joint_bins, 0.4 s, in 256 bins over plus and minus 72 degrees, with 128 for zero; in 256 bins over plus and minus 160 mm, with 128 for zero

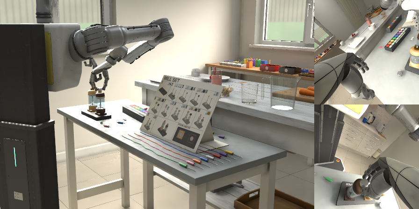R joints 89 45 -100 98 -45 50 99, 476 -2 171, 0 0 -100, -58 82 0, 23, tips 15 31 134, 26 72 136, 7 69 135, -11 47 60. L joints 66 63 -58 96 96 -58 -14, 702 235 221, -3 -1 -100, -53 85 0, 61, tips 12 -12 134, 25 -89 135, 7 -89 135, -11 -44 71. Torso joints 723. Base. Camera -1281 -1116 529, 89 39 -22, 40 -92 0

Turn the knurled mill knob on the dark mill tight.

128 128 128 128 128 128 128 73 128 125 128 128 130 128 128 131 128 128 128 128 128 128 128 128 128 128 128 149 128 128 128 128 128 128 128 128 128 128 128 128 128 128 128 128
